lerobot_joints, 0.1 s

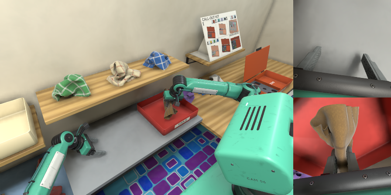R joints 84 55 -78 108 -107 87 77, 624 -292 937, 32 -3 -95, 41 91 11, 19. L joints 67 47 -68 88 109 -69 -56, 645 183 867, 0 -66 -75, -100 -2 1, 90. Torso joints 547. Base. Camera 65 281 1605, 64 -46 -61, -59 -81 -1
{"right_j1.pos": 84.0, "right_j2.pos": 55.0, "right_j3.pos": -77.8, "right_j4.pos": 108.2, "right_j5.pos": -107.2, "right_j6.pos": 87.5, "right_j7.pos": 77.3, "right_grip.pos": 17, "left_j1.pos": 67.4, "left_j2.pos": 47.3, "left_j3.pos": -68.4, "left_j4.pos": 88.4, "left_j5.pos": 108.6, "left_j6.pos": -69.2, "left_j7.pos": -56.5, "left_grip.pos": 82, "t1.pos": 547.1, "forward.pos": 0.0, "left.pos": 0.0, "turn_left.pos": 0.0}

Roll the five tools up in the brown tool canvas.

{"right_j1.pos": 83.2, "right_j2.pos": 54.9, "right_j3.pos": -77.2, "right_j4.pos": 108.7, "right_j5.pos": -109.0, "right_j6.pos": 86.8, "right_j7.pos": 84.7, "right_grip.pos": 11, "left_j1.pos": 67.4, "left_j2.pos": 47.3, "left_j3.pos": -68.4, "left_j4.pos": 88.4, "left_j5.pos": 108.6, "left_j6.pos": -69.2, "left_j7.pos": -56.5, "left_grip.pos": 82, "t1.pos": 547.2, "forward.pos": -0.1, "left.pos": -0.1, "turn_left.pos": 0.0}
